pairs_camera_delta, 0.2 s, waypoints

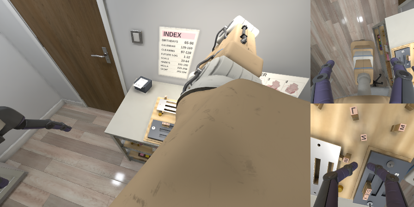R 171 108 725, -1 65 76, 0 76 -65, 20, tips 0 -18 146, 0 18 147. L -289 119 278, 0 64 77, 50 -66 56, 126, tips 0 75 146, 0 -74 147. Base. Head -60 50. Camera 698, 0 -64 -77

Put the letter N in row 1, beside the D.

R: position x=+48 y=+2 z=+3 rotation rx=+0.4 ry=-5.1 rz=-6.1 grip=-1 index index_x=+0 index_y=-2 index_z=+0 | L: position x=-1 y=+0 z=+0 rotation rx=+0.1 ry=+0.0 rz=+0.0 | base forward=+0 left=+0 turn_left=+0.0 | head pan=+0.1 tilt=+0.0
